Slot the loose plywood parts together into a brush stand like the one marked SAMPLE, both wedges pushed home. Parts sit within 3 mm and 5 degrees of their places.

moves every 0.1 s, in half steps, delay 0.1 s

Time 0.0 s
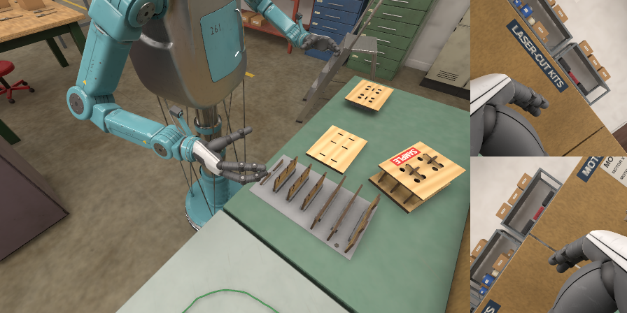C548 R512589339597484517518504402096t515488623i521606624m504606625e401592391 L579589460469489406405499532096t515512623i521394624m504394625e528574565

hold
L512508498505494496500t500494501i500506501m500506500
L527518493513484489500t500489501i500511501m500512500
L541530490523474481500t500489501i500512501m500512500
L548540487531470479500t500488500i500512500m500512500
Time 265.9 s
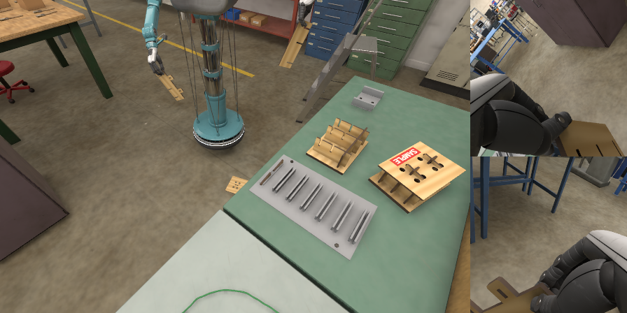C548 R393668576537592490467503406000t515539624i521554625m504554625e382593670 L577590526496600494586506550000t539443616i520457622m504456620e579552603

B514493506
B522489509
L492498497500500500500 B529485512
B535481514
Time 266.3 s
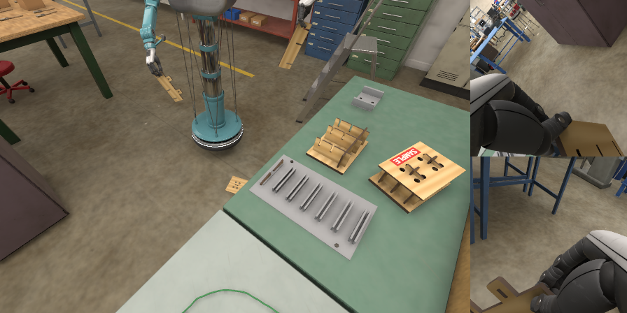C548 R390667571537592491468503405000t515539624i521554625m504554625e377593664 L576591524496600493585507552000t539443616i520457622m504456620e575552601

B541478517
B546476519
B550475521
B554473523
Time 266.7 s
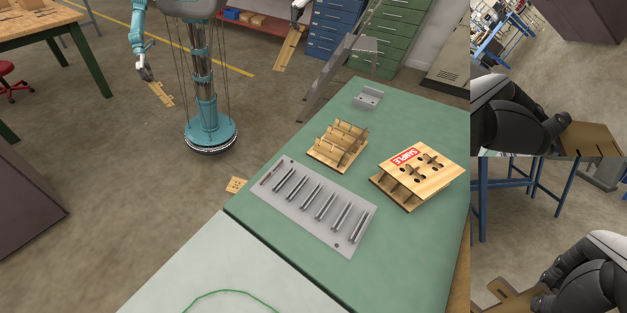C548 R379667555537592493473503404000t515539624i521554625m504554625e361593647 L567591517496600493583507556000t539443616i520457622m504456620e562552594

B558471525
B561470525
B562469526
B563469526
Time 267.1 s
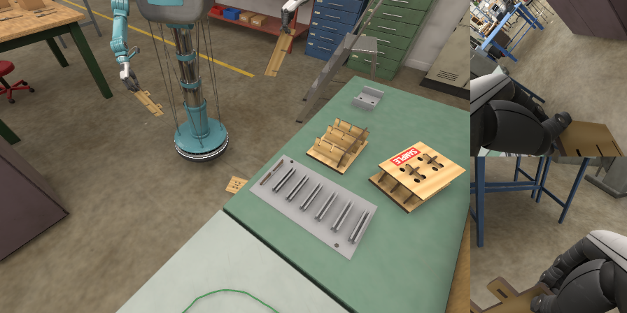C548 R366667530538592496480503402000t515539624i521554625m504554625e341593621 L556591506497600493578507562000t539443616i520457622m504456620e545552583

B562469526
B561469526
B560470525
B557471524
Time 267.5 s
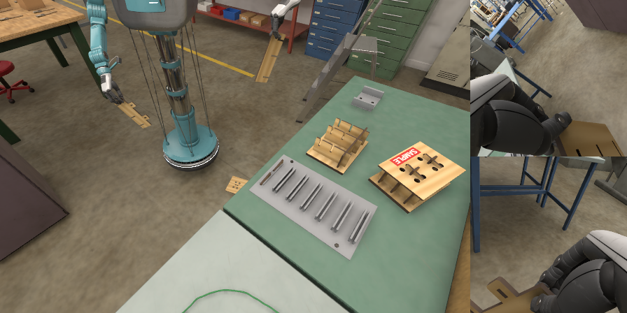C548 R353667502538592499488503401000t515539624i521554625m504554625e321593591 L544591494497600493573507568000t539443616i520457622m504456620e528552570

B553473522
B549475521
B545478519
B539480517
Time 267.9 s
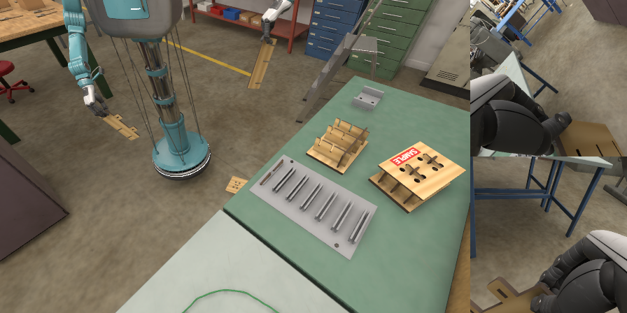C548 R344667477538592501495504400000t515539624i521554625m504554625e306593564 L535591482498600493568507573000t539443616i520457622m504456620e513552557

B533483514
B527486511
B520490508
B513493505
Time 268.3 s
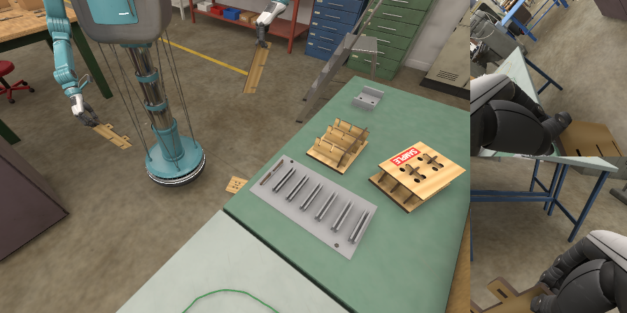C548 R339668461538592503500504400000t515539624i521554625m504554625e297593546 L529591474498600493565507576000t539443616i520457622m504456620e505552548

hold
B504500502
B509502503
B518504504
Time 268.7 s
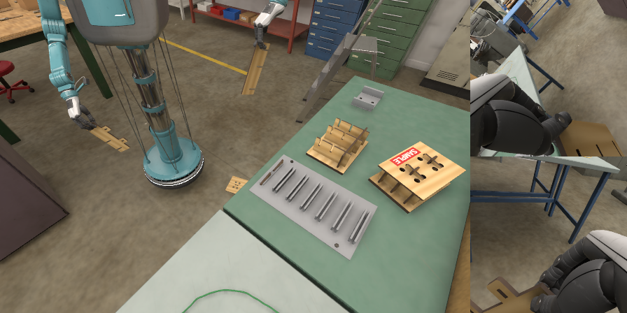C548 R338667457538592503501503400000t515539624i521554625m504554625e295593541 L528591473498600492564507576000t539443616i520457622m504456620e503552546

B526505506
B534507508
B541508510
B547510512
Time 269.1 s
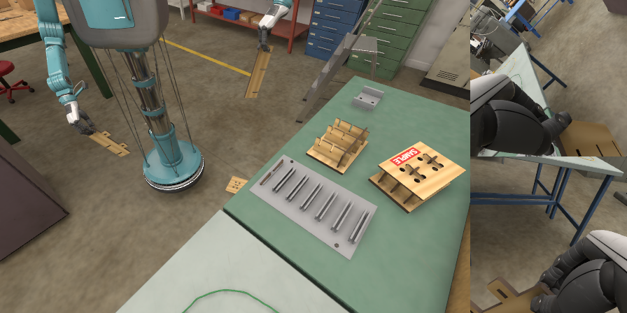C548 R341667446538592504502503400000t515539624i521554625m504554625e297593529 L532591465499600492563507578000t539443616i520457622m504456620e505552538

B552511514
B556512515
B560513515
B564514516
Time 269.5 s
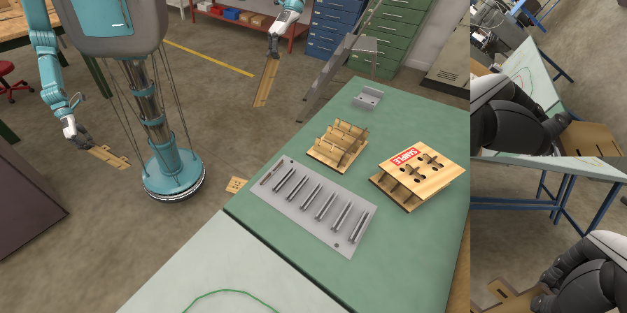C548 R350667422538592506506503400000t515539624i521554625m504554625e302593504 L539591449499600492559507580000t539443616i520457622m504456620e509552521

B567514517
B568515517
B568515517
B568515517
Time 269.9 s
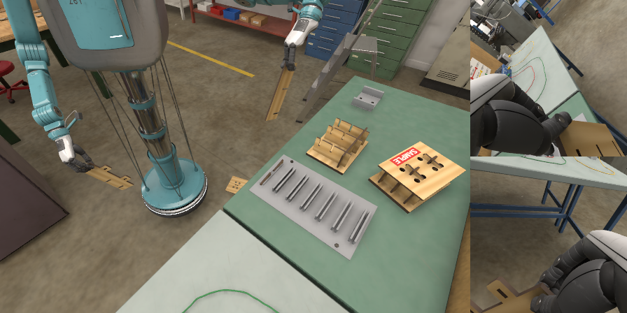C548 R362667392537592508512503401000t515539624i521554625m504554625e310593471 L549591428499600492555507583000t539443616i520457622m504456620e516552498

B566514517
B564514516
B561513515
B557512515
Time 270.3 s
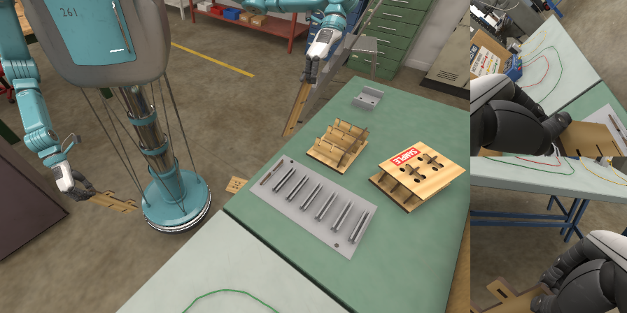C548 R375667362537592510517504401000t515539624i521554625m504554625e320593438 L561591407500600492551507586000t539443616i520457622m504456620e524552476

B552511514
B546510512
B540509510
B533507508
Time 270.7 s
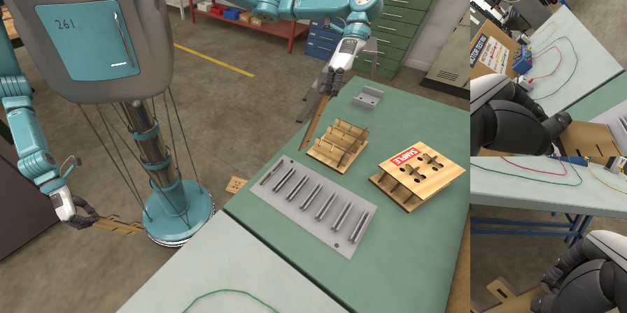C548 R387667338536592511521504402000t515539624i521554625m504554625e328593412 L571591392500600492547507588000t539443616i520457622m504456620e531552459

B526505506
B518503504
B510502503
hold
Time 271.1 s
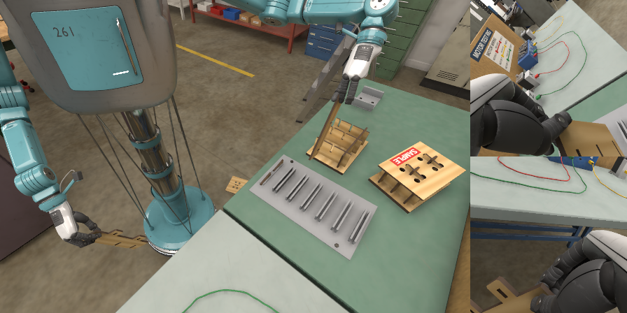C548 R394668326536592512523504403000t515539624i521554625m504554625e333593399 L576591383500600492546507589000t539443616i520457622m504456620e535552450

L499498504
hold
hold
hold
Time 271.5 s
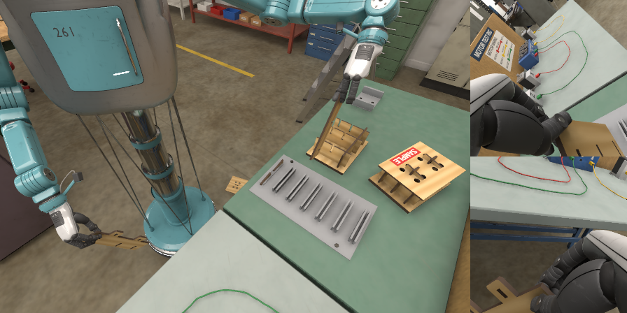C548 R394667326536592512523503403000t515539624i521554625m504554625e334593398 L576591384500600492545507589000t539443616i520457622m504456620e535552449

hold
hold
L498506498
L497516491502500502500
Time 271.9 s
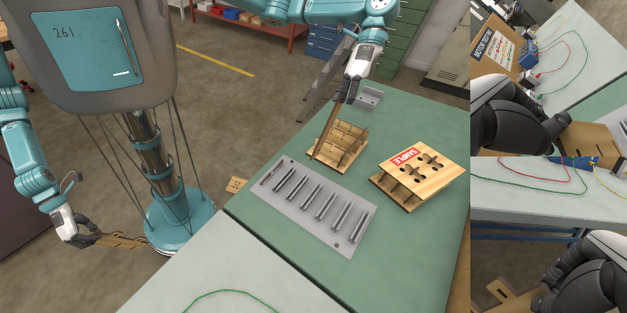C548 R394667326536592512523503403000t515539624i521554625m504554625e334593398 L576591383500600492545507589000t539443616i520457622m504456620e535552449

L495530485504502503500
L493540481504502503500
L491546480504502503500
L491548480506502503500
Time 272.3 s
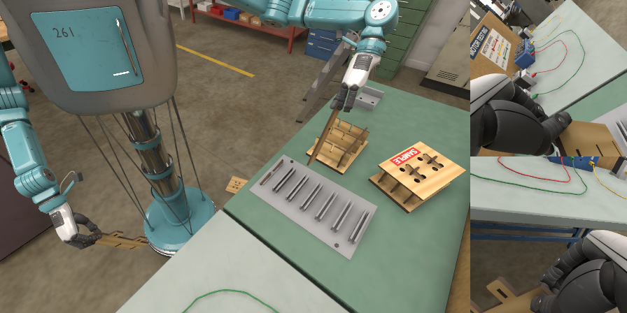C548 R394667326536592512523503403000t515539624i521554625m504554625e334593398 L575596381498600494546506589000t539443616i520457622m504456620e535553447

L492548478506504503500
L492546478504504503500
L493544481502502502500
L494540487502500502500
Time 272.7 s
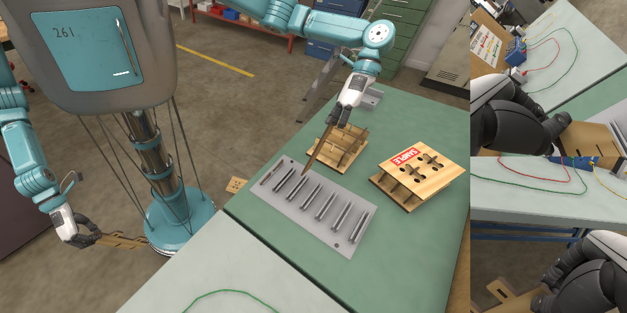C548 R394667326536592512523503403000t515539624i521554625m504554625e334593398 L573607377496600498548504588000t539443616i520457622m504456620e535555440

L497534493502500502500
L498528498
L500522498
L500518500
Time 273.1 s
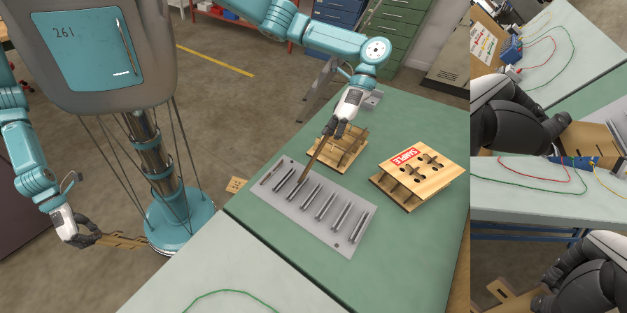C548 R394667326536592512523503403000t515539624i521554625m504554625e334593398 L572614375494600499548504587000t539443616i520457622m504456620e534557436

L500510500
hold
L500500500
hold
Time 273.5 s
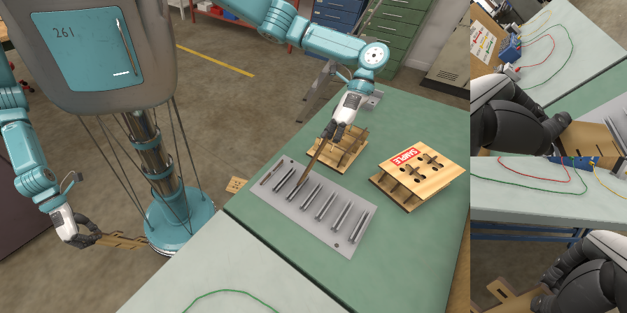C548 R394667326536592512523503403000t515539624i521554625m504554625e334593398 L572617375494600499548504587000t539443616i520457622m504456620e534558435

hold
L498502502
L498506502
L498510502
L498510502
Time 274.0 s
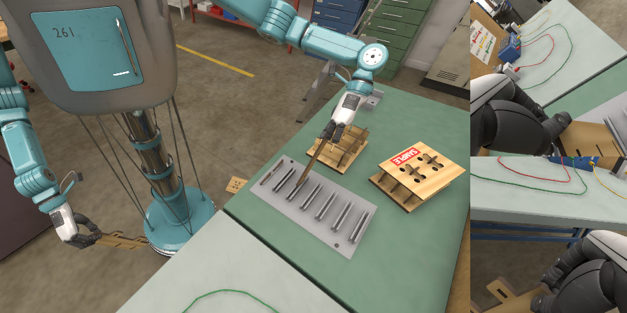C548 R394667326536592512523503403000t515539624i521554625m504554625e334593398 L572617375494600499548504587000t539443616i520457622m504456620e534559435

L498508502
L500506502
L502504500
L502504498
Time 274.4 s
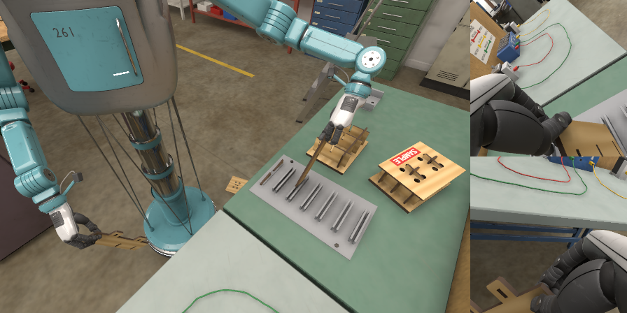C548 R394667326536592512523503403000t515539624i521554625m504554625e334593398 L572619375494600499548504587000t539443616i520457622m504456620e533559435

hold
L503502496
L500500498
L498500500500500498500
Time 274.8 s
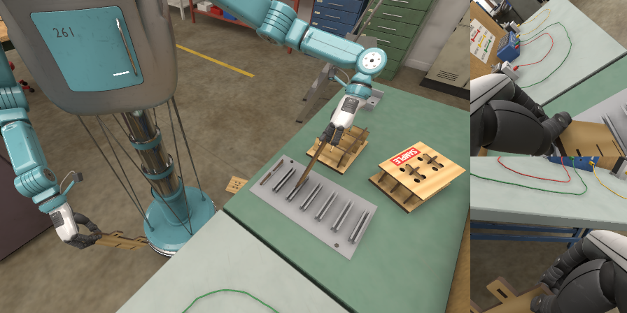C548 R394667326536592512523503403000t515539624i521554625m504554625e334593398 L572620375494600499548504587000t539443616i520457622m504456620e533559433

L493500503499500496500
L491500505497500495500
L488502508497500495500
L489502506497500493500
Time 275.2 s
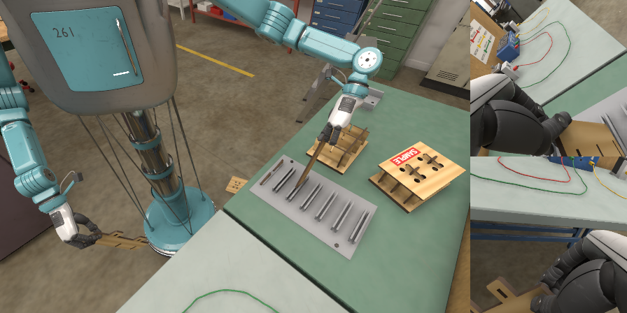C548 R394667326536592512523503403000t515539624i521554625m504554625e334593398 L571620375497600498548503587000t539443616i520457622m504456620e533560437

L489500506497500495500
L491498507497500495500
hold
L498500502
